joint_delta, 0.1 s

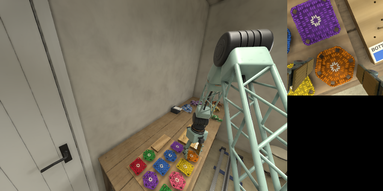R joints 17 39 120 0 21 -31, 652 -190 49, 0 0 -100, 25 -97 0, 111. Torso joints 125. Base. Camera 73 210 776, 94 0 -34, 0 -100 0

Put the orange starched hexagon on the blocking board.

R500503502500494500500 B500500500
